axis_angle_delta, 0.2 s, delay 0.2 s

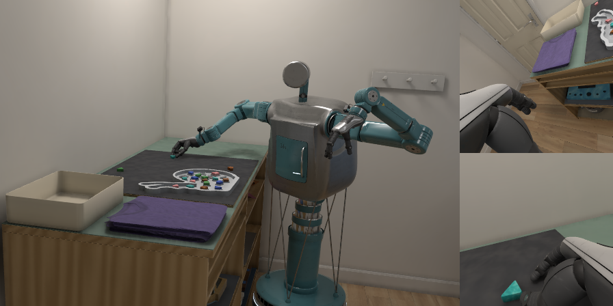R 419 -550 875, 76 12 -64, 16 -99 0, 10, tips 16 29 124, 16 65 125, 7 44 74. L 369 441 1080, 0 0 -100, -100 0 0, 96, tips 15 12 123, 21 -106 124, 4 -106 125. Base. Camera 1696 1480 1406, -61 -76 -21, -79 62 5

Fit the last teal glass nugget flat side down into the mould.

right position: -0.3 -0.1 0.5; rotation: -0.32 0.89 0.33 0.1; gripper: 1.7; thumb: -0.1 -0.6 0.1; index: 0.0 0.3 0.0; middle: 0.0 0.0 0.0
left position: 0.0 0.0 0.0
base: 0.0 0.0 0.0
